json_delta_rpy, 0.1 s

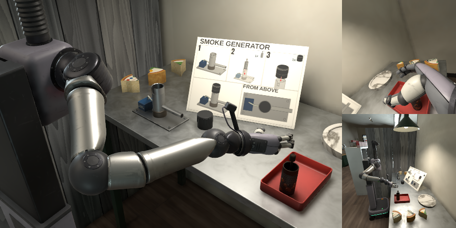R 331 -567 1034, 94 9 -33, 9 -100 -1, 60, tips 13 3 104, 20 75 105, 5 76 105, -9 34 55. Base. Camera -402 -821 1563, 65 55 -52, 62 -79 -5

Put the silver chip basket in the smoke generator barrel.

{"arm": {"position": {"x": 7.4, "y": 21.0, "z": 3.3}, "rotation": {"roll": -0.7, "pitch": 2.8, "yaw": 1.4}, "grip": 0.47, "thumb": {"thumb_x": 0.5, "thumb_y": 4.4, "thumb_z": 0.1}, "index": {"index_x": 0.0, "index_y": -3.6, "index_z": 0.1}, "middle": {"middle_x": 0.0, "middle_y": -4.6, "middle_z": 0.1}}}
